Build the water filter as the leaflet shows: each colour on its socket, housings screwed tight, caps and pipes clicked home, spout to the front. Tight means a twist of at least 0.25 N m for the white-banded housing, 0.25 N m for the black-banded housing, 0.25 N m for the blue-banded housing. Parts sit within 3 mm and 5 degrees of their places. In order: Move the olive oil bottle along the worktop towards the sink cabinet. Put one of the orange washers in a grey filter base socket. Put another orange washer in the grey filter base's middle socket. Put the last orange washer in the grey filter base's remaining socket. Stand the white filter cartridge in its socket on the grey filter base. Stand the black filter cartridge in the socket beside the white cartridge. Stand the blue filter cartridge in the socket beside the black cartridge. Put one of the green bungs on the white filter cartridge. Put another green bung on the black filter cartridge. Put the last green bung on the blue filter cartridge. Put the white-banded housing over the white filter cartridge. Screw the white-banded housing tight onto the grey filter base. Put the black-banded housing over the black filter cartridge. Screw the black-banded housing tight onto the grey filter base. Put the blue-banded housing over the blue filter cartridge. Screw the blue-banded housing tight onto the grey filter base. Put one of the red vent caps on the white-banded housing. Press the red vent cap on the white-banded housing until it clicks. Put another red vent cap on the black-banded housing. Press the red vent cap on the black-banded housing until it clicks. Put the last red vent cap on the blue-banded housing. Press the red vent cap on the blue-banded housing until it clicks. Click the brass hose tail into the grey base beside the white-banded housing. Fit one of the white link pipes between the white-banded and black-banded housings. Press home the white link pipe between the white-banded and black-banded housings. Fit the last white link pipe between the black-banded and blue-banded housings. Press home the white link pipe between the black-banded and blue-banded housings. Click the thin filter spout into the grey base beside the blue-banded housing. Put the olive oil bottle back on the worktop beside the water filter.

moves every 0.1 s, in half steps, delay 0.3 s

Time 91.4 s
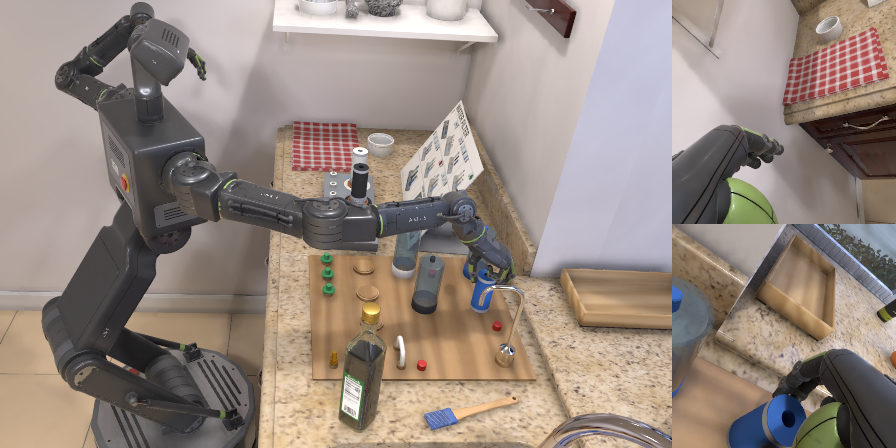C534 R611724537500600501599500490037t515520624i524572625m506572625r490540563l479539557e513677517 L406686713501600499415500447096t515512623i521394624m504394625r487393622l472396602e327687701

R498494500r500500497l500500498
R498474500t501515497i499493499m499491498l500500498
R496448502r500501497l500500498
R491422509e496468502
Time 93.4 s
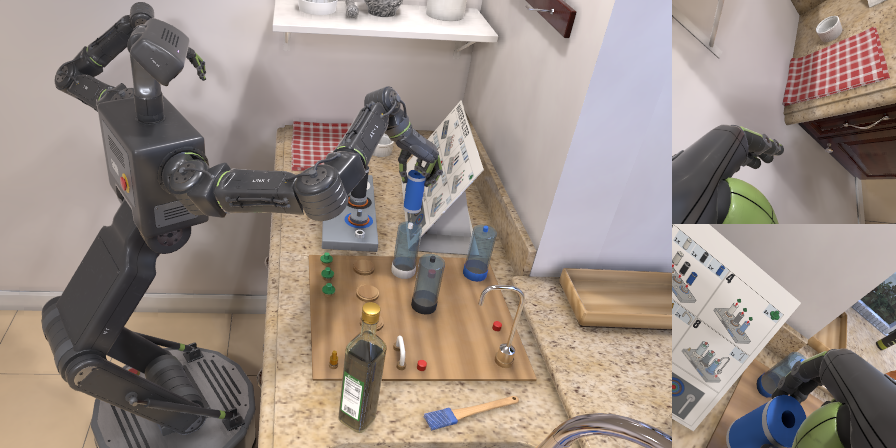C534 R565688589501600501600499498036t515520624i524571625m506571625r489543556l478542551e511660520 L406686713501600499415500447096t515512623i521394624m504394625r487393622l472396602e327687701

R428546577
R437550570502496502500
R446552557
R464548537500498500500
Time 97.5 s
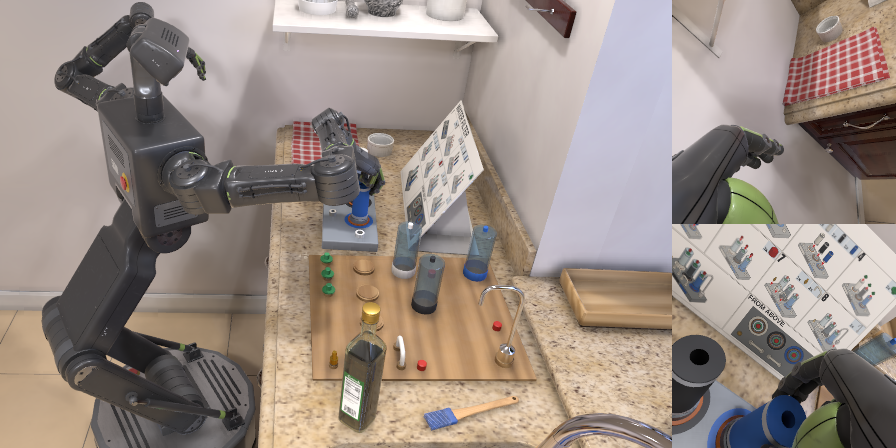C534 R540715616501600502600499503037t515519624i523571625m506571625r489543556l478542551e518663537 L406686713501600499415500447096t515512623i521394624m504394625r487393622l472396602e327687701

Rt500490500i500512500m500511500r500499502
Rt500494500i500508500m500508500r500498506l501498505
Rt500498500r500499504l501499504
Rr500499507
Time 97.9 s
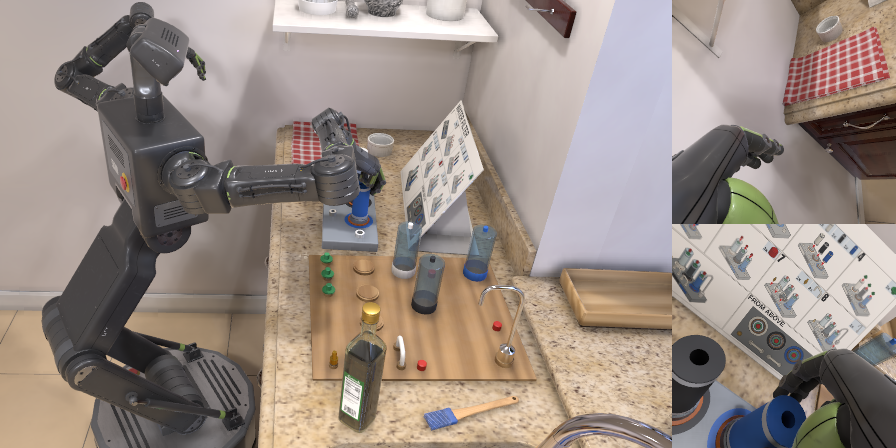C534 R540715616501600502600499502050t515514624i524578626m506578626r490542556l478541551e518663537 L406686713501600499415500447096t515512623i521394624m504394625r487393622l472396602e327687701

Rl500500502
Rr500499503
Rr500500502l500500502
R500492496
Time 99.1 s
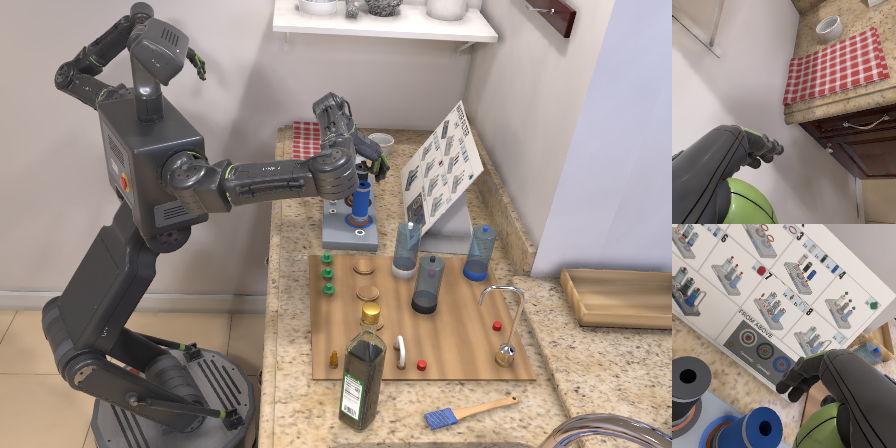C534 R540702616501600502600499503059t515510624i524584626m506584626r490540566l478539559e517659537 L406686713501600499415500447096t515512623i521394624m504394625r487393622l472396602e327687701

hold
hold
B498502497
B492510484
B484521467
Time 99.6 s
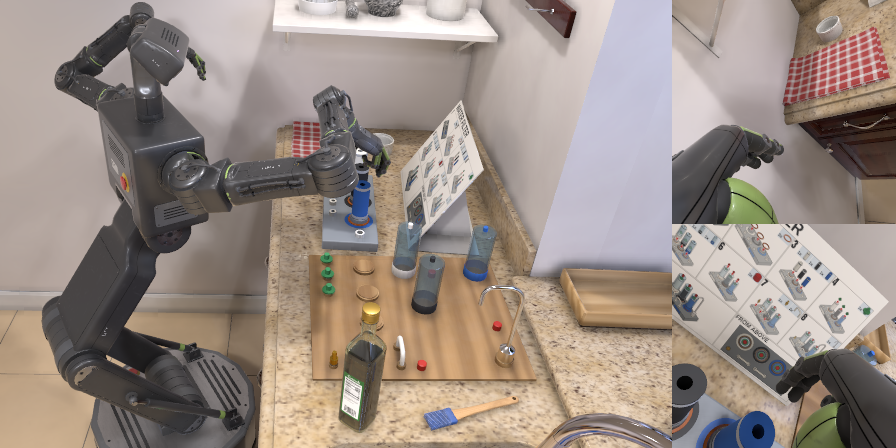C534 R540700616501600502600499503059t515510624i524584626m506584626r490540566l478539559e517658537 L406686713501600499415500447096t515512623i521394624m504394625r487393622l472396602e327687701

B478530453
B476532451
B480527459
B488515476
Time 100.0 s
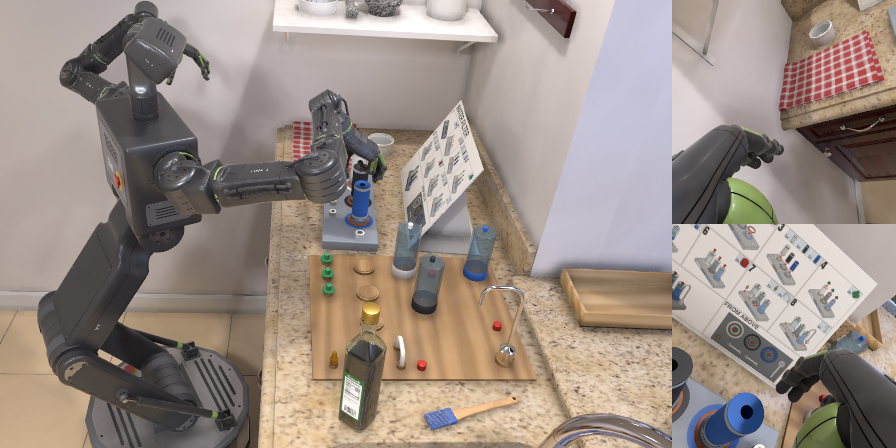C534 R534701606500600502600500494059t515510624i524584626m506584626r490540566l478539559e502658531 L409686716500600500411500454096t515512623i521394624m504394625r487393622l472396602e328687710

hold
R519508489502500502500
hold
R498498500
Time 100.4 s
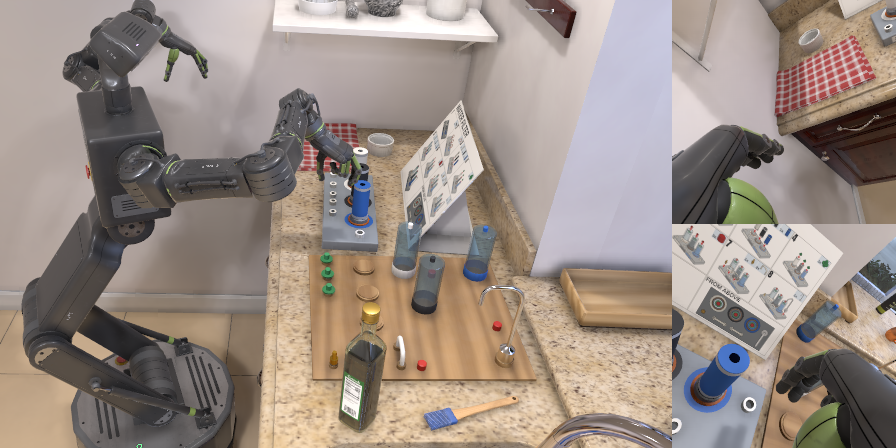C534 R522699601502600502599499486059t515510624i524584626m506584626r490540566l478539559e487658526 L407686720501600499408501462096t515512623i521394624m504394625r487393622l472396602e329686721

hold
hold
hold
hold
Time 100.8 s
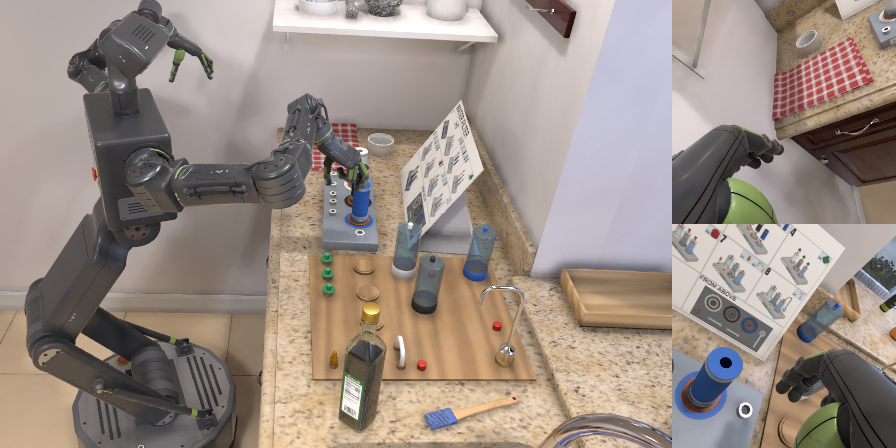C534 R525700600501600503599499486059t515510624i524584626m506584626r490540566l478539559e488658526 L409686719500600499408500462096t515512623i521394624m504394625r487393622l472396602e329687720

hold
hold
R495502486500498500500t500512500i500489500m500488500
R490508473500496500500
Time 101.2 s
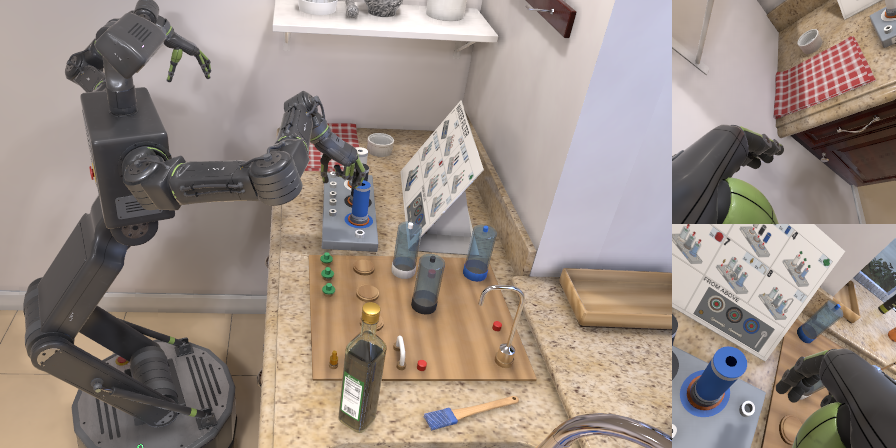C534 R524700600501600503599499486059t515510624i524584626m506584626r490540566l478539559e488658526 L409686719501600499408500462096t515512623i521394624m504394625r487393622l472396602e329687720

R489526453500494500500t500502500i500500499m500499500
R486548437500492500500t501509499i500496499m500496499r500500499l501500499
R483570425498488500500t500501499m500497499r501500500l501500500
R483580421498486502500t501510498i500491499m500492498r500500498l501500499
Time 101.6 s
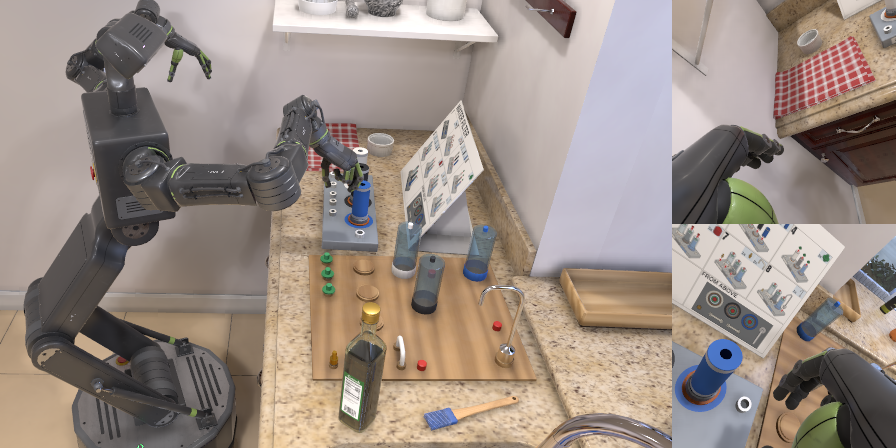C534 R523703595501600502599499489041t515519625i524575626m506574626r490540566l478539559e486661520 L409686719501600499408500462096t515512623i521394624m504394625r487393622l472396602e329687720

R483582429500488502500t500499500i500499500m500499500r500500501l500500501
R484578439500490500500t500505500i500499500m500498500r500500499l500500499
R487564459498492500500t499496501i500502501m500502501r500500501l500500501
R492548476498494500500e480514477
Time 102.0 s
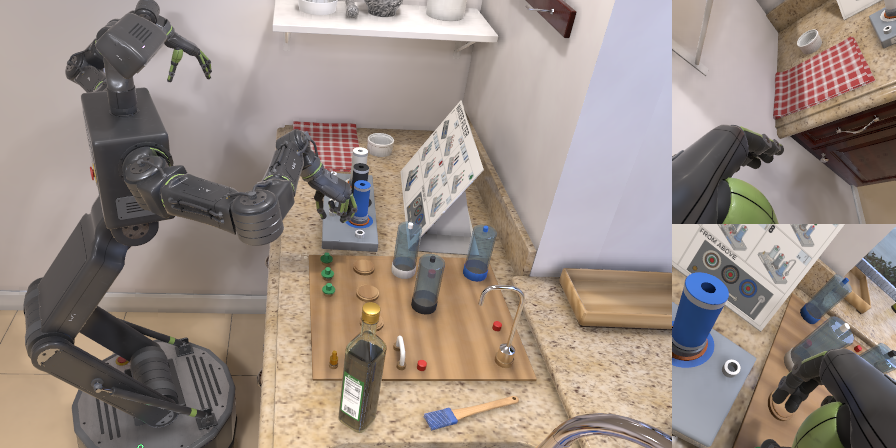C534 R520720579500600502600500498030t516525623i524570624m506570624r490540565l479539559e477672503 L409686719501600499408500462096t515512623i521394624m504394625r487393622l472396602e329687720

R497524490500496500500
hold
hold
hold
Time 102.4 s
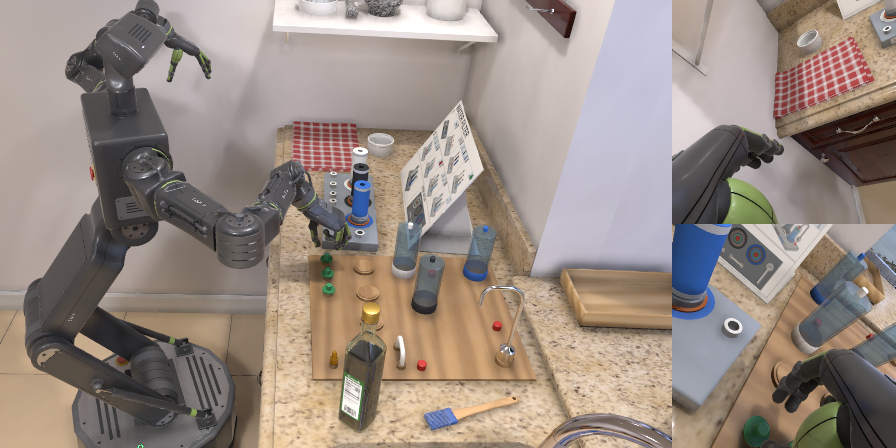C534 R518731573501600501600499503035t515522624i524572625m506572625r490540566l479539560e472676497 L409686719501600499408500462096t515512623i521394624m504394625r487393622l472396602e329687720

hold
hold
R502500502
hold
R500500500
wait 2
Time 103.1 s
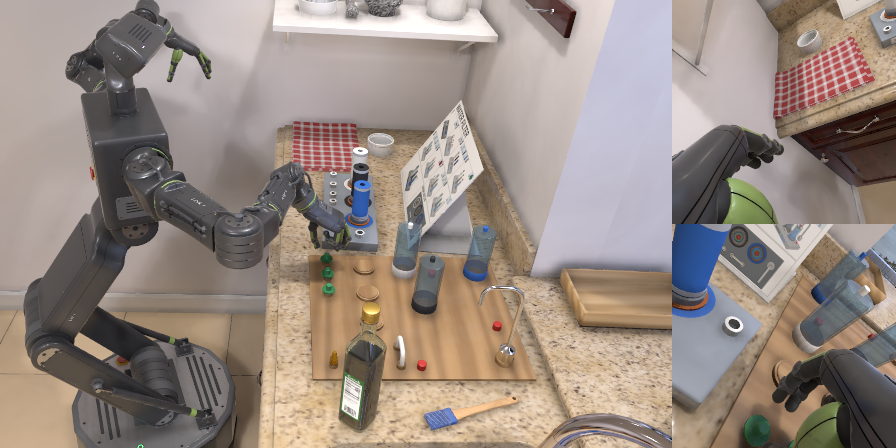C534 R518731573500600501600500503036t515521624i524572625m506572625r490540566l479539560e473676497 L409686719501600499408500462096t515512623i521394624m504394625r487393622l472396602e329687720

R498514500t500505500i500495500m500495500
R498530500
R498534500t500505500i500495500m500495500
R500528498t500504500i500494500m500495500
R500516498t500504500i500495500m500495500
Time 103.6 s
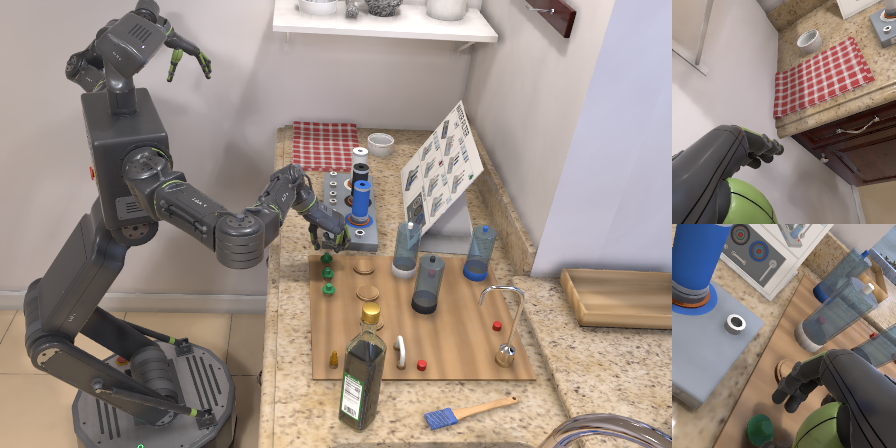C534 R518734573500600501600500503029t515525624i524568626m506568625r490540566l479539560e473677498 L409686719501600499408500462096t515512623i521394624m504394625r487393622l472396602e329687720

Rt500504500i500494500m500495500
Rt500504500i500494500m500495500
Rt500504500i500494500m500495500
Rt500504500i500494500m500495500
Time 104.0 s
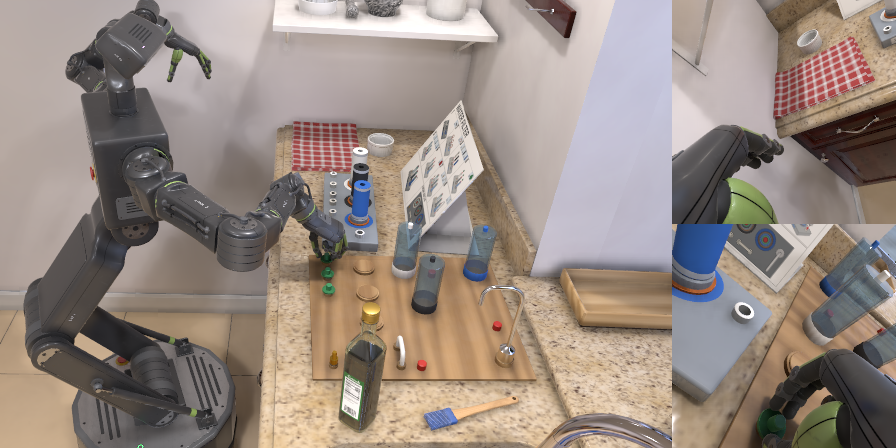C534 R518738573500600501600500503018t515529624i524562626m506562625r490540566l479539560e473678498 L409686719501600499408500462096t515512623i521394624m504394625r487393622l472396602e329687720

Rt500504500i500494500m500495500
Rt500502500m500495500
Rt500503499i499497499m500499499
Rt501509497i499496497m500497497r500500498l500500498
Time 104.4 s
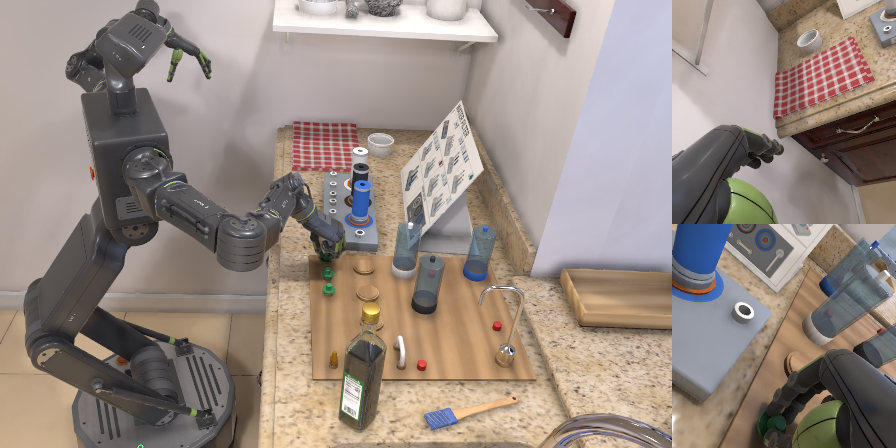C534 R518738573500600501600499503008t515533624i524556626m506557626r490540566l479539560e473678498 L409686719501600499408500462096t515512623i521394624m504394625r487393622l472396602e329687720

Rt502515495i498494497m500495497r500500497
Ri498493497m500494497l501500497
Rr500500497
R500494500i498492497m499493497r500500497l501501498
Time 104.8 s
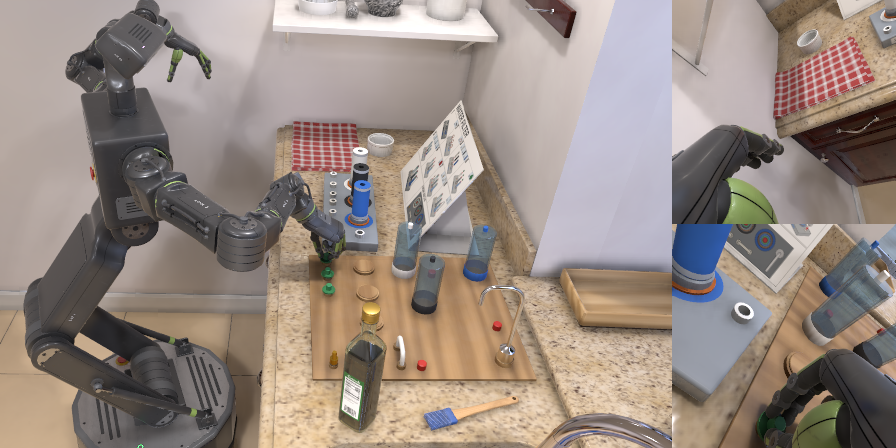C534 R518738573500600501600500502006t515535624i524555625m506556625r490540565l479539558e473678498 L409686719501600499408500462096t515512623i521394624m504394625r487393622l472396602e329687720

R500474500r500500497l500500498
R500452504498498500500r500500497l500500498
R497438520500494500500
R495430540500490500500t501513496m500494497r500501497l500501498e520470525
